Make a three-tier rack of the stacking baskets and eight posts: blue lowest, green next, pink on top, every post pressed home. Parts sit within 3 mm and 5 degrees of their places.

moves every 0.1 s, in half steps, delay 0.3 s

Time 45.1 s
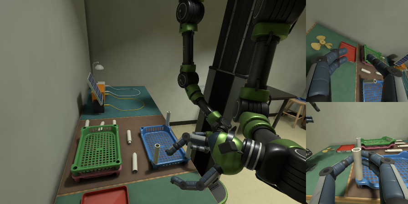C526 R548609378406503466466501594014t500485644i512516646m488516646e559567481 L517571315411545505479450584046t500532645i512469647m488469647e596565379

hold
R499516504
R498506506
R498498506
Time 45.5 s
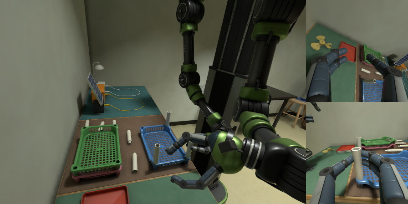C526 R548610378406501467467501594014t500485644i512516646m488516646e560566479 L517571315411545505480450584046t500532645i512469647m488469647e596565379

R498492506
R499492504
hold
hold
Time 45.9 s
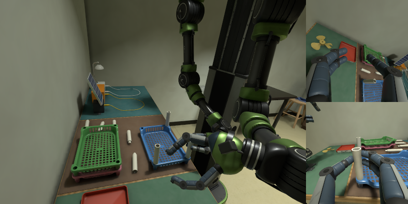C526 R548610378406502466466501594014t500485644i512516646m488517646e560566480 L517571315411545505479450584046t500532645i512469647m488469647e596565379

hold
R501496503
hold
Rt500518492i500484494m500485494
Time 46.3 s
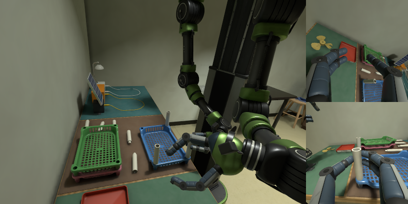C526 R548609378406503466466501594014t500485644i512516646m488517646e559567481 L517571315411545505479450584046t500532645i512469647m488469647e596565379

R501502503t500506498i500494499m500495499
R501504503t500499500i500501500m500501500
Rt500498500i500502500m500502500
Rt500497500i500503500m500503500
Rt500497500i500504500m500504500
